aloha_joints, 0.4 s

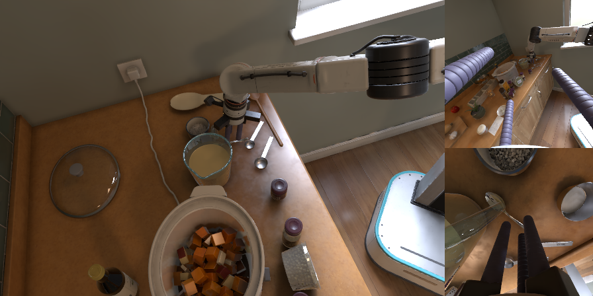R joints 110 32 -64 76 88 -66 -39, 376 -833 37, 10 -10 -99, -69 -72 0, 28. L joints 143 47 37 93 55 -83 99, 584 105 504, -12 -99 -7, -98 13 -11, 116. Torso joints 822. Camera 911 -486 923, -45 -33 -83, -48 87 -9
[2.491, 0.825, 0.653, 1.624, 0.965, -1.441, 1.728, 1.00, 1.913, 0.552, -1.113, 1.333, 1.529, -1.145, -0.677, 0.25, 0.822]

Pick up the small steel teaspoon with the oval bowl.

[2.491, 0.826, 0.653, 1.624, 0.965, -1.441, 1.729, 1.00, 1.874, 0.582, -1.077, 1.273, 1.520, -1.130, -0.653, 0.25, 0.822]
